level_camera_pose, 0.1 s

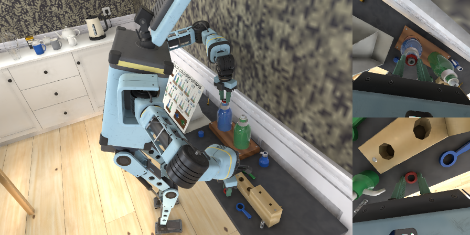R 126 928 656, 0 100 -1, 15 -1 -99, 31. L 178 720 1065, 1 100 2, 66 1 -75, 30. Base. Camera 941, -7 61 79, 99 11 0
R531732414500600499515499401031 L545680516501600502566501425030 B500500500

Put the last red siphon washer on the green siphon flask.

R532732414500600499515499401000 L545680516501600502566501425044
